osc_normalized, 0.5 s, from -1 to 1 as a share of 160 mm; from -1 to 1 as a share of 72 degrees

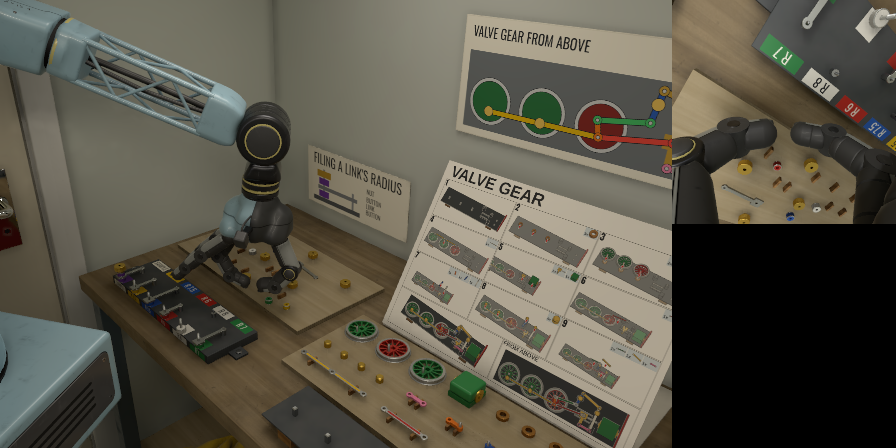R 615 -67 57, -2 11 -99, -4 99 11, 11, tips 0 -19 158, 30 124 157, 0 16 160, -30 124 157. Base. Camera -212 -430 612, 87 23 -44, 26 -97 1

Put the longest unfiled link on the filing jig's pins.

[0.736, -0.197, -0.015, -0.003, -0.003, 0.409, 0.85, 0.000, 0.000, 0.000, 0.000, 0.000, 0.000, 0.000, 0.000, 0.000, 0.000, 0.000, 0.000, 0.000, 0.000, 0.000]
